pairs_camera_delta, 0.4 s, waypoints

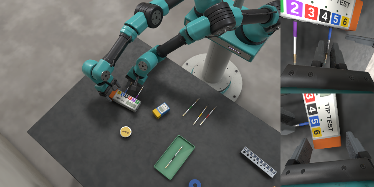R -144 -6 1481, 44 58 69, -51 79 -34, 80. L -52 -43 1498, -44 56 70, -82 -57 -6, 17. Camera 2210, -5 -43 -90

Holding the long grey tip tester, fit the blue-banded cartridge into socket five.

R: position x=-3 y=-11 z=-16 rotation rx=+0.0 ry=+0.1 rz=-0.1 | L: position x=+7 y=-7 z=-10 rotation rx=+0.4 ry=-0.2 rz=-0.5
